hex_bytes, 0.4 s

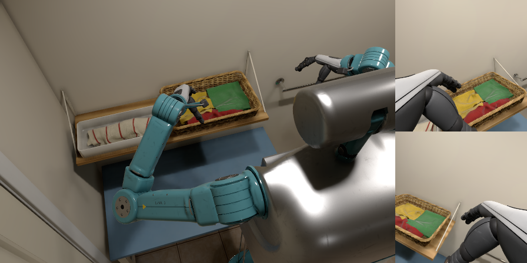R 355 723 779, -48 87 -1, -27 -14 95, 96, tips 15 -12 123, 21 105 125, 4 106 125. L -28 723 669, 42 87 24, 26 14 -95, 96, tips 15 12 123, 21 -105 124, 4 -106 125. Base. Camera 1386, -3 79 61, 100 3 0

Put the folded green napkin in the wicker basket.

done
